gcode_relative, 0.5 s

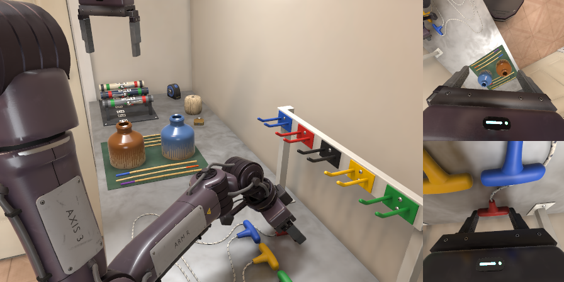R 466 -504 23, 37 -49 -79, 81 59 1, 69. L 509 -63 388, 0 0 -100, 0 100 0, 110. Camera -171 -516 547, 85 27 -45, 30 -95 0

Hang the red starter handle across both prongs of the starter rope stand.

T1 G91 G1 X-15.1 Y24.0 Z69.0 A-12.1 B-8.5 C1.0 S58.9
T2 G91 G1 X-0.3 Y-0.3 Z0.1
